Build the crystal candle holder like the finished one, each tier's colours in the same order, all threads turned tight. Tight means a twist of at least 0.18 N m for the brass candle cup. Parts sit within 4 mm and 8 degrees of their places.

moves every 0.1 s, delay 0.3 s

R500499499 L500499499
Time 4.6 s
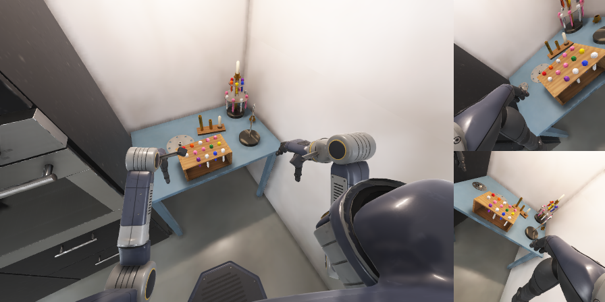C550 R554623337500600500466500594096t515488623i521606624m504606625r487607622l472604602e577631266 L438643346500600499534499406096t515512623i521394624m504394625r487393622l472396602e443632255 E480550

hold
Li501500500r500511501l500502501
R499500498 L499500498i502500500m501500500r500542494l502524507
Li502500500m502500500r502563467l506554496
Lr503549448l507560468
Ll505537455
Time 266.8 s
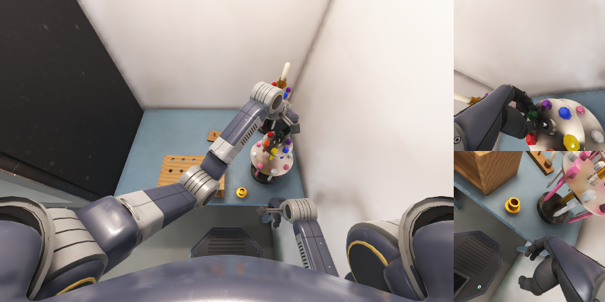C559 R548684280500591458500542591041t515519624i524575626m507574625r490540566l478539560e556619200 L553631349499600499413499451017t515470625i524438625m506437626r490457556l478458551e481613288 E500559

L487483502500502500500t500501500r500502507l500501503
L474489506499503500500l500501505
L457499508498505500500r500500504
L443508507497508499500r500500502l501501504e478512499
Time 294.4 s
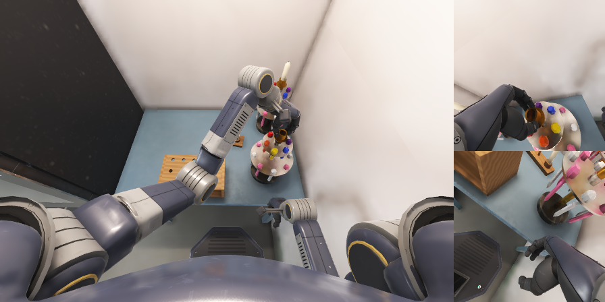C559 R548684279500591458500542591041t515519624i524575626m507574625r490540566l478539560e556619200 L548619340505599488406500465024t515472625i524433625m506433625r490457556l478458551e479611291 E500559

hold
L499502499
L499502498
L498500498
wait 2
L499499499500517500500
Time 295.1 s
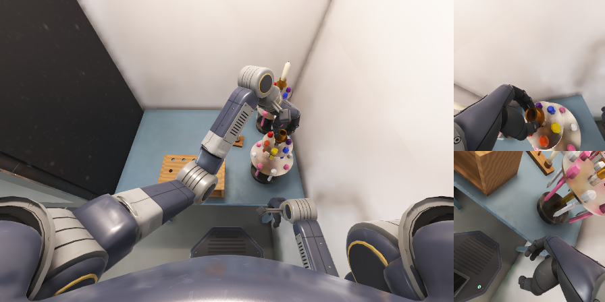C559 R548684279500591458500542591041t515519624i524575626m507574625r490540566l478539560e556619200 L548619340505599488406500465024t515472625i524433625m506433625r490457556l478458551e479611291 E500559

L499500499500535500500
L500500499500542500500
L500500499500542500500t501488496i499509497m500506498
L499500499500540500500
L499500499501537500500
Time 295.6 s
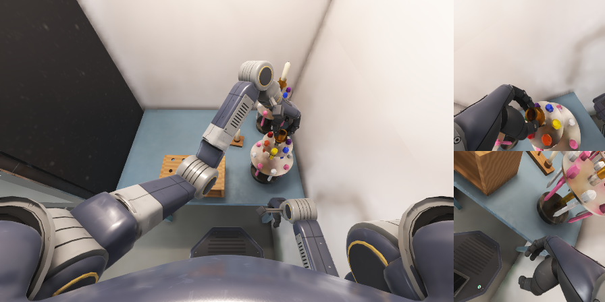C559 R548684279500591458500542591041t515519624i524575626m507574625r490540566l478539560e556619200 L548619340501599487401500490024t516472625i524432625m506433625r490457556l478458551e480607295 E500559

L498499498501525499500
L497499499500510499500
hold
hold
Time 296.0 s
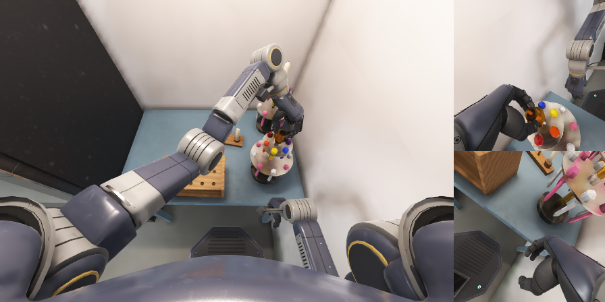C559 R548684279500591458500542591041t515519624i524575626m507574625r490540566l478539560e556619200 L548619340493599489412499548024t516472624i524433624m506434625r490457556l478458551e485589304 E500559

L498499499500500500500
hold
hold
hold
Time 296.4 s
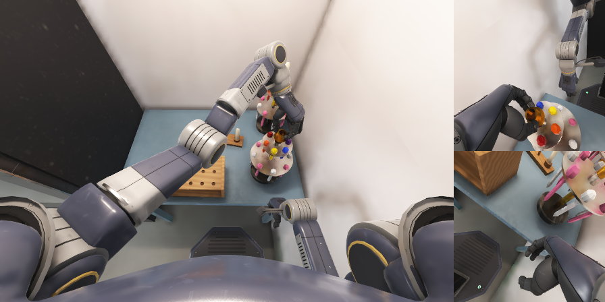C559 R547684279500591458500542591041t515519624i524575626m507574625r490540566l478539560e555619200 L548619340493599489417500556024t516472624i524433624m506433625r490457556l478458551e486586305 E500559

Lt500489497i499508498
Lt500495499i499504499m500503499
L498500499501498501500t500501500i500499500m500499500
L497500499501488500500t500502500i500498500m500498500
L497500498502476499500t500503500i500498500m500497500
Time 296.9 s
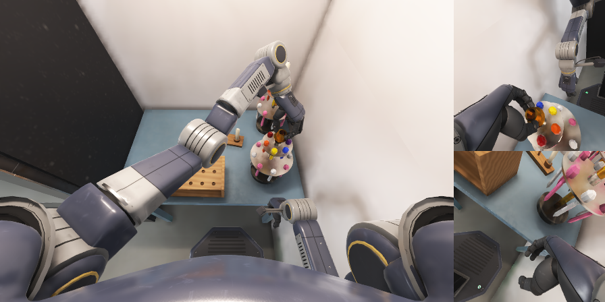C559 R548684279500591458500542591041t515519624i524575626m507574625r490540566l478539560e556619200 L548619340493599489417500556024t515472624i524433624m506433625r490457556l478458551e486585306 E500559

L497500498502471499500t500503500i500497500m500497500
L498500498502469499500t500505500i500495500m500496500r500502502l500501502
L499500498503460500500r500502504l500501503
L500500497503450500500t500503500i500499501r500503504l501502506
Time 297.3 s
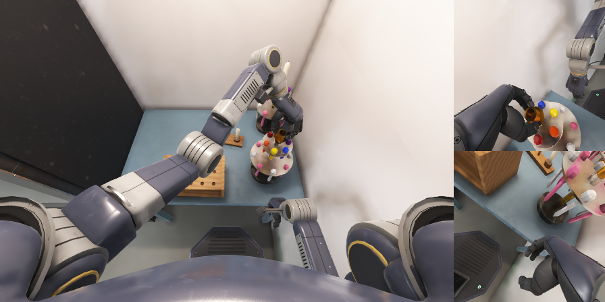C559 R548684279500591458500542591041t515519624i524575626m507574625r490540566l478539560e556619200 L548619339496599490406499535030t515475624i524430625m506430625r490457556l478458551e483594303 E500559

L500500496504445501500r500501506l500501504
L500500496504444502500l500500502
L501500497504443502500r500500504l500500502
L501500499503443503500
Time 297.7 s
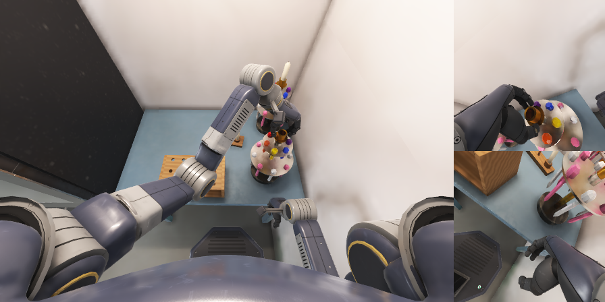C559 R548684279500591458500542591041t515519624i524575626m507574625r490540566l478539560e556619200 L548620339501600493404499471038t515479624i524426625m506426625r490460560l478460555e479610293 E500559

L501499500501442502500r500500502
L501499500500442501500l501500501
L500499499500442501500l501500501
L500499499500444501500
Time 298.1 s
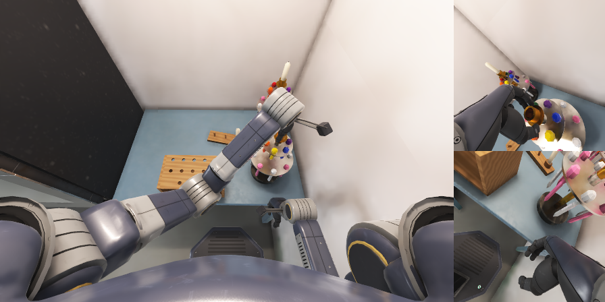C559 R548684280500591458500542591041t515519624i524575626m507574625r490540566l478539560e556619201 L548620339501600499460499408038t515479624i524427626m506426625r490460565l478460558e482616284 E500559

L500498499500464501500l500501501
L499498498500487501500
hold
L498499499500500500500
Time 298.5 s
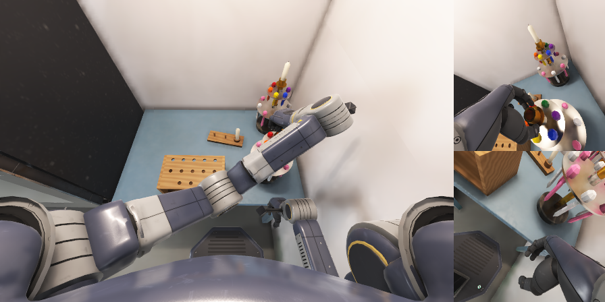C559 R548684280500591458500542591041t515519624i524575626m507574625r490540566l478539560e556619201 L548620339501600500540499408038t515480624i524427626m506426625r490460566l479460559e495606282 E500559

Lt500497500i500504500m500504500
Lt500496500i500506500m500505500
Lt500496500i500506500m500505500
Lt500496500i500506500m500505500
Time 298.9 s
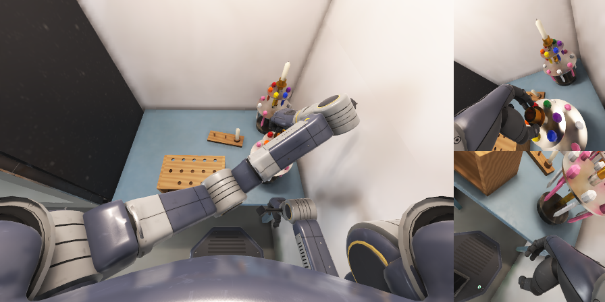C559 R548684280500591458500542591041t515519624i524575626m507574625r490540566l478539560e556619201 L548620339500600500544500410038t515479624i524427626m506426625r490460566l478461559e498603282 E500559

Lt500497500i500506500m500505500
Lt500501501i499501500m500505500
Lt500497500i499503499m500502499
Lt501491498i499505498m500503498r500500498l501499498
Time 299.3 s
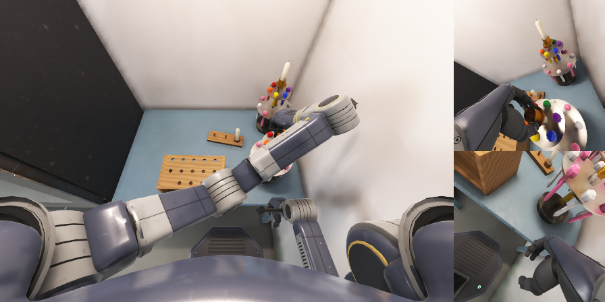C559 R548684280500591458500542591041t515519624i524575626m507574625r490540566l478539560e556619201 L548620339500600500544500410027t515475624i525434626m506433626r490460566l478461559e498603282 E500559

Lt501487497i499507498m500504498r500500497
Lt501488497i499507498m500505498r500500497l501499497
L499499498501502500500t501487497i499509498m500507498r500500497
L499499498500520500500r500500497l500500498
L499499498500541500500r500500497l500500498
L499499498500552499500t501486496i498510497r500500497l500500498
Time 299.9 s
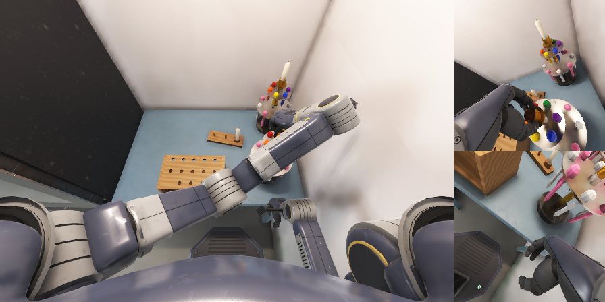C559 R548684280500591458500542591041t515519624i524575626m507574625r490540566l478539560e556619200 L548620339500600500544500410025t515474624i524434626m506434625r490460564l479460557e498603282 E500559

L499499498500554500500r500499497l500499498
L499499498500553500500r500499497l500499498
L498499498500553500500m500508497l500499498
L498499498500554499500
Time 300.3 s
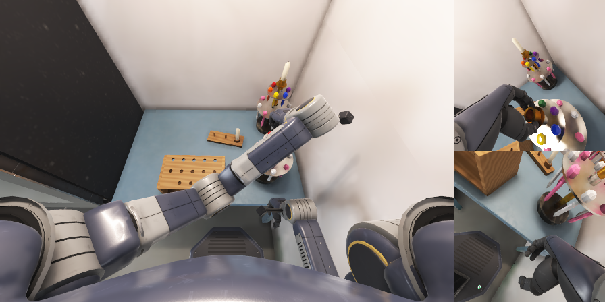C559 R548684279500591458500542591041t515519624i524575626m507574625r490540566l478539560e556619200 L548620339500600499495499400024t515473624i525434626m506434626r490460560l479460554e489612282 E500559

L498499498500554499500r500499499l500499499
L498499498500553499500
L498499499500553500500
L498499499500554500500r500499499
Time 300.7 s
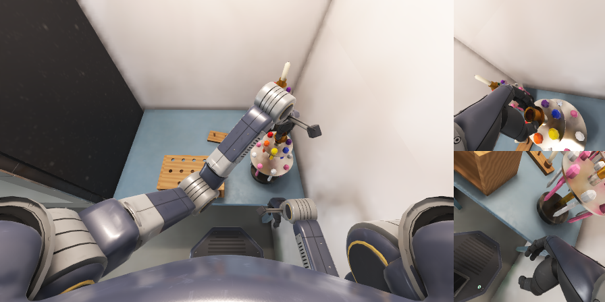C559 R548684279500591458500542591041t515519624i524575626m507574625r490540566l478539560e556619200 L548620339499600500424499435024t515473624i524434626m506434626r490459557l478459552e479615286 E500559

L498499499499553500500
L497499500499549500500
L497499500500545500500
L497499500500535500500
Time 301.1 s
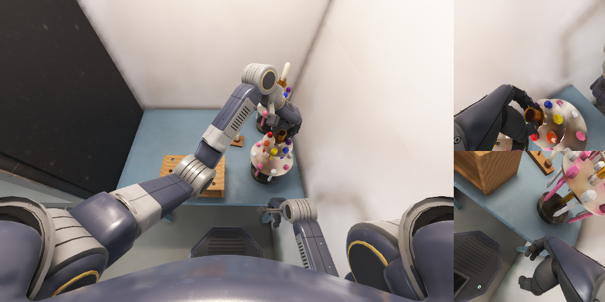C559 R548684279500591458500542591041t515519624i524575626m507574625r490540566l478539560e556619200 L548620339499600501400499510024t515473624i524435626m506434625r490458556l478458551e478607296 E500559

L497499500499518500500
hold
hold
L497499499501500501500t500489497i499508498m500506498
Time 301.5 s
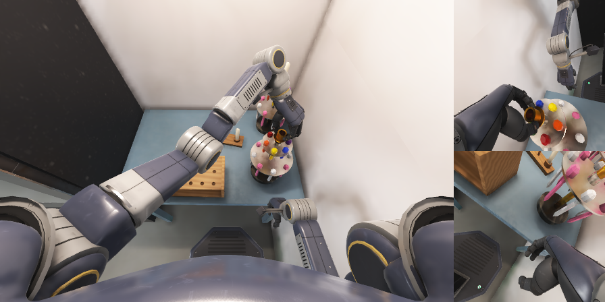C559 R548684279500591458500542591041t515519624i524575626m507574625r490540566l478539560e555619200 L548620339500600500427500568024t516473624i524434626m506434625r490458556l478458551e483589305 E500559

L497499499501498501500t500496499i500503499m500502499
L497499499500484501500t500501500i500499500m500499500
L497499499499469500500t500502500i500498500m500498500
L497499499499460500500t501503500i499497500m500497500
